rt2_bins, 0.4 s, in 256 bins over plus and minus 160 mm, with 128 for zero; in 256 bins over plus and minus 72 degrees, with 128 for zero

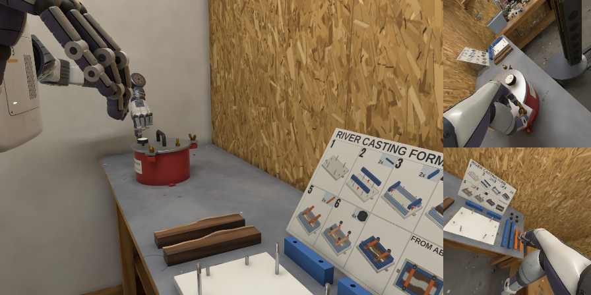R 345 -480 411, 0 0 -100, 100 0 0, 96, tips 15 -12 123, 21 106 124, 4 106 125, -13 107 122, -28 104 102. L 296 634 156, 0 -1 -100, -25 97 -1, 14, tips 21 -27 124, 15 -68 125, 7 -43 74, -10 -40 66, -21 -39 60. Camera 457 -822 450, 11 96 -24, 99 -12 -2

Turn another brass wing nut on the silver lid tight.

0 128 128 128 128 128 128 0 128 128 128 128 128 128 128 128 128 128 128 128 128 128 128 127 124 138 129 128 176 209 125 130 128 128 127 129 128 128 128 128 128 128 128 128 128
